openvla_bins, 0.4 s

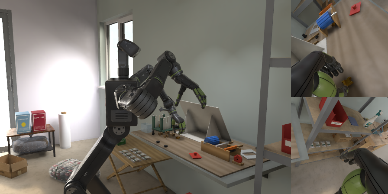R 196 34 1091, 0 99 14, 95 5 -29, 96, tips 15 -12 123, 21 106 124, 4 106 125, -13 107 122, -28 104 102. L 235 259 1828, 1 99 14, -67 -10 74, 31, tips 15 -24 125, 21 -70 125, 4 -70 126, -13 -70 122, -28 -72 109. Base. Camera 571, 0 -99 -14

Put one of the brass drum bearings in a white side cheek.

128 128 128 128 128 128 255 128 128 128 128 128 128 128 128 128 128 128 128 128 128 128 128 152 132 128 129 128 82 128 128 128 128 128 128 128 128 128 128 128 128 128 128 128 128 128 128
